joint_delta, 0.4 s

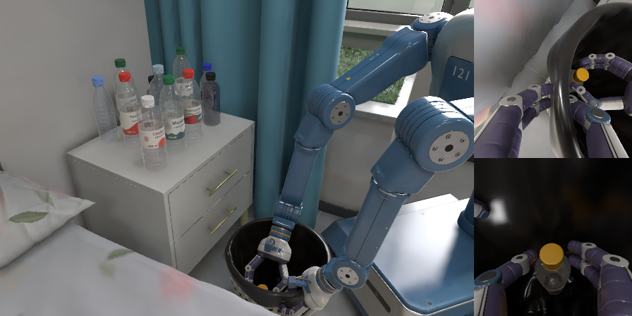R joints 69 -4 56 129 -39 -79, 591 -65 203, 52 53 -67, 72 -70 0, 44, tips 0 -32 145, 12 29 147, -12 30 147. L joints 88 -15 78 145 -24 -52, 562 33 259, 39 -36 -85, -28 -92 26, 1, tips 0 10 147, 12 -7 147, -12 -9 147. Torso joints 351. Camera 858 545 1045, -26 -81 -53, -95 30 0

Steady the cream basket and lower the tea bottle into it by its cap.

R500500500500500500504t500499500i500503500m500502500 L499500500501499500499t500469481i500523487m500523488
